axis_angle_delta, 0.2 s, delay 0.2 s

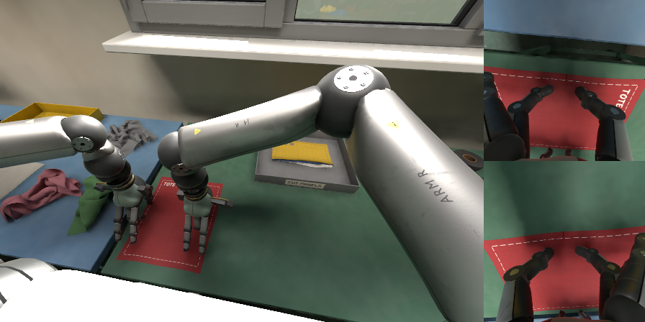R 352 170 830, -1 -1 -100, -100 0 1, 33, tips 0 -26 145, 23 103 129, 0 25 147, -23 101 131. L 347 374 830, -2 0 -100, 100 2 -2, 33, tips 0 26 145, 23 -102 129, 0 -25 147, -23 -102 129. Base. Camera 131 16 1373, 65 11 -75, 16 -99 0

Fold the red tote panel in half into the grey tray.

right position: -0.1 0.0 -0.4; gripper: 3.3; thumb: 0.0 -0.1 0.0; index: 0.0 0.0 0.0; middle: 0.0 0.0 0.0; ring: 0.0 0.2 -0.2
left position: 0.0 0.0 -0.5; rotation: -0.02 -1.00 0.04 0.1; gripper: 3.4; thumb: 0.0 0.0 0.0; index: 0.0 0.0 0.0; middle: 0.0 0.0 0.0; ring: 0.0 0.1 0.1
base: 0.0 0.0 0.0
